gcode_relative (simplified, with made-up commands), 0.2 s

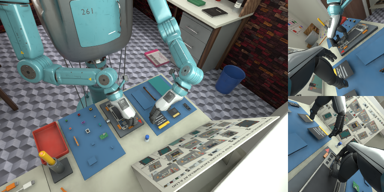R 463 -63 17, 5 0 -100, 100 8 5, 4, tips 18 33 107, 19 59 108, 7 44 68. L 524 65 51, 1 0 -100, -9 100 0, 81, tips 15 1 124, 21 -94 125, 4 -94 125. Base. Camera 761 -257 641, -47 42 -77, 58 81 9

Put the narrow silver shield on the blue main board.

T1 G91 G1 X0.0 Y0.0 Z0.0 A0.0 B0.0 C0.0 S4.4
T1 M100 (thumb) 0.0 -2.0 0.1
T1 M100 (index) 0.0 2.0 0.1
